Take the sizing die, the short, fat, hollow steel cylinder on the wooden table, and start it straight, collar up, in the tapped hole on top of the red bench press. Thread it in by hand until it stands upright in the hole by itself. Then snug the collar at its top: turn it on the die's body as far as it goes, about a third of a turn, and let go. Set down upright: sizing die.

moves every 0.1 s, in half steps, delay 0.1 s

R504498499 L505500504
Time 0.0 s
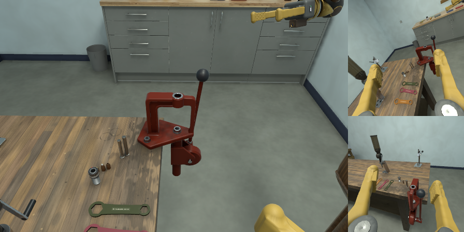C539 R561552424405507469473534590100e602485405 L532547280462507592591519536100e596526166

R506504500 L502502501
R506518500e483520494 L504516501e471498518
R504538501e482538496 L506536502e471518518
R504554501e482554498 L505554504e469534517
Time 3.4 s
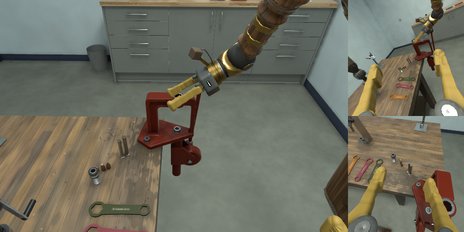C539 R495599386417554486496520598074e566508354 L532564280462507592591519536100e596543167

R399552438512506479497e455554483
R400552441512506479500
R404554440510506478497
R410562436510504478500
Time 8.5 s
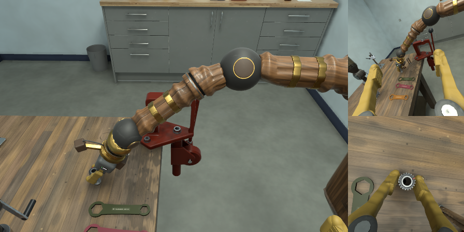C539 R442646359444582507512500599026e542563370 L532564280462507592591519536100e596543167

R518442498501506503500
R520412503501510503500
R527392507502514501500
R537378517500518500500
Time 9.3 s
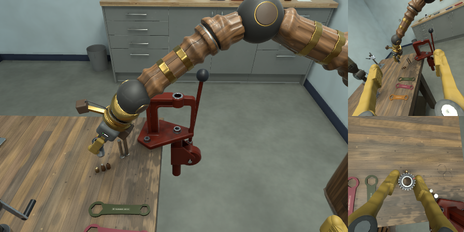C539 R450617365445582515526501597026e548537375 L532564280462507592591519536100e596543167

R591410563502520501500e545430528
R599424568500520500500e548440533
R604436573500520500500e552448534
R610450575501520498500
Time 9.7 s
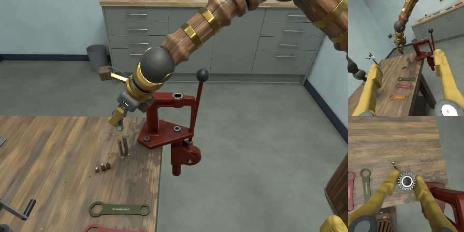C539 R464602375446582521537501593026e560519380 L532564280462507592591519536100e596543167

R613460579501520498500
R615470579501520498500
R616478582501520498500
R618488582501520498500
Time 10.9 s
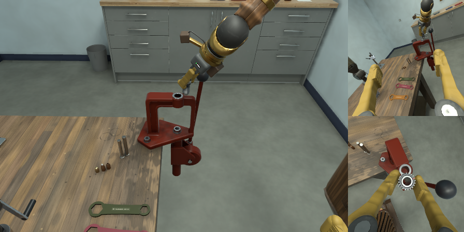C539 R509596408454582534560501580026e594498393 L532564280462507592591519536100e596543167

hold
hold
hold
R506500500
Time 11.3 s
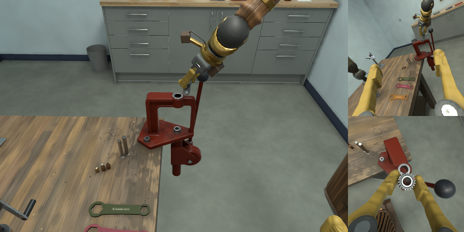C539 R509596408454582534561501580026e594498393 L532564280462507592591519536100e596543167

hold
hold
hold
R504500501
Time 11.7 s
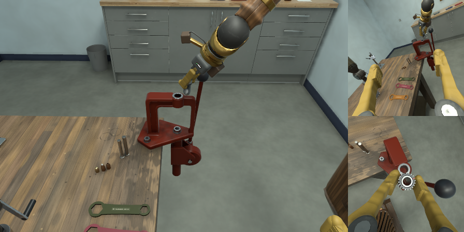C539 R509597408454582534561501580026e594498393 L532564280462507592591519536100e596543167

R501500503
R496502505
R496504507
R494506506
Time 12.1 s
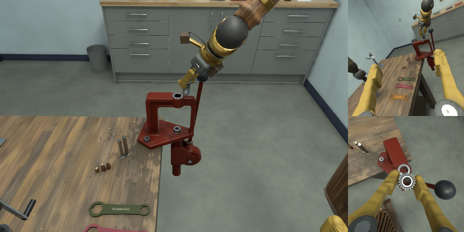C539 R509597409455582534561500580026e594498394 L532564280462507592591519536100e596543167

R494504506
R494504506
R496504507
R495504509
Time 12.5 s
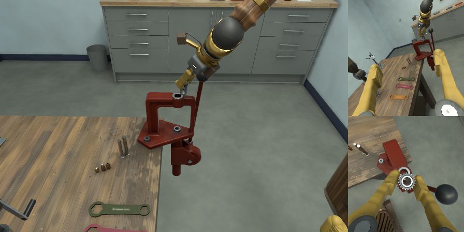C539 R507598410455582534560500580026e592499394 L532564280462507592591519536100e596543167

R495504509
R493504508
R494504506
R494504506
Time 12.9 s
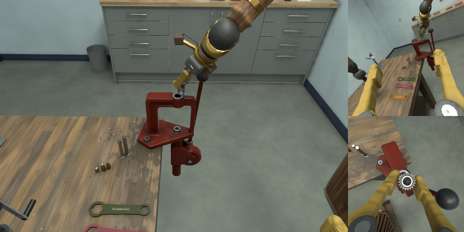C539 R505599412455582534561501580026e590500395 L532564280462507592591519536100e596543167

R496504507503502499500
R496504507
R496506507
R499508504500500500500
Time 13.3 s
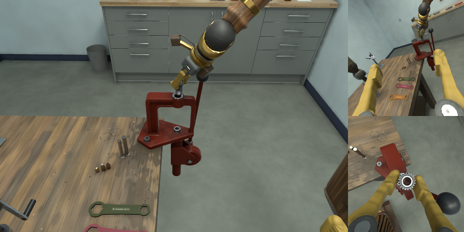C539 R503600413455582535561499579026e588502395 L532564280462507592591519536100e596543166

R502510501
R504512499
R506512500
R506514500
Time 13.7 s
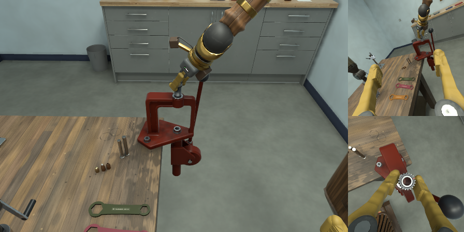C539 R502602413456583535561500579026e586503395 L532564280462507592591519536100e596543166

R506514500
R506514500
R506514500
R506514500
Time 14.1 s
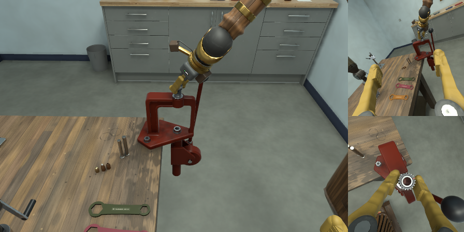C539 R502605413456583535561500579026e585503395 L532564280462507592591519536100e596543166

R506514500
R506514500
R506512500
R506510500
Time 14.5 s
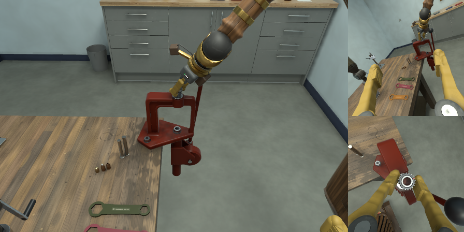C539 R502607413456583535561500579026e583505395 L532564280462507592591519536100e596543167

R506508500
R506508500
R508510501
R506500500
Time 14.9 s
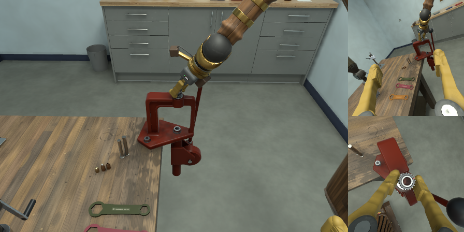C539 R502608413455582535561500579026e582505396 L532564280462507592591519536100e596543167

hold
hold
hold
hold
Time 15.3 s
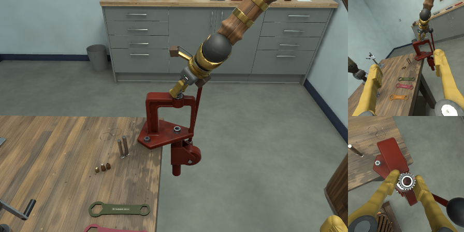C539 R502608413455582535561500579026e582505396 L532564280462507592591519536100e596543167

hold
R506500500500500500510
hold
hold
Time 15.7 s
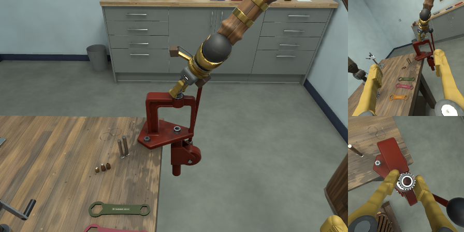C539 R502608413455583535561500579034e582505395 L532564280462507592591519536100e596543167

R506500502
R506500502501500498500
R506500502495496490500
R506498500488492479500
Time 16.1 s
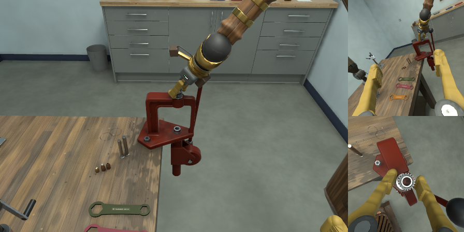C539 R502608413456583534561499579036e582505396 L532564280462507592591519536100e596543167

R505496498482488471500
R506494496477486467500
R508494496476486464500
R510494497476484464500
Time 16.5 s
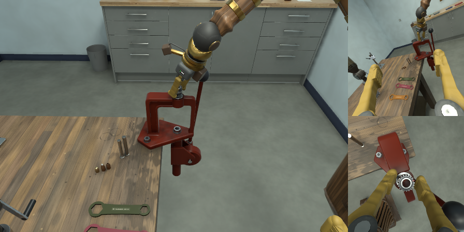C539 R502608413469592524556498583036e585510404 L532564280462507592591519536100e596543166

R510492497478484465500
R510492497477486467500
R509492499477486467500
R509492499479482468500
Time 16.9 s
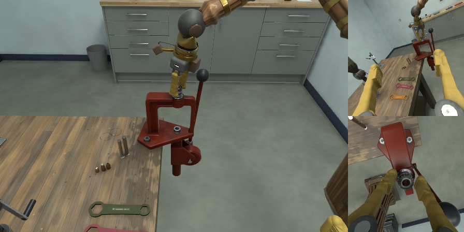C539 R503607413487599509548498588036e584519413 L532564280462507592591519536100e596543166

R509492499486450474500
R509494499494412485500
R508496501498384493500
R508498503501370498500
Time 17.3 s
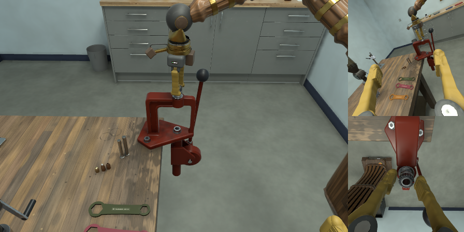C539 R503606412500600500516500599036e580525416 L532564280462507592591519536100e596543166

R506498502500366500500e466534495
R506498502500366500500
R506496500500366500500
R508498501502366501500
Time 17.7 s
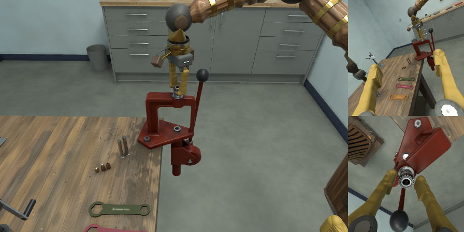C539 R503606412500600500442500582036e581530419 L532564280462507592591519536100e596543167

R506498500502366501500
R506498502500366500500
R506498502500364500500
R506498502500364500500
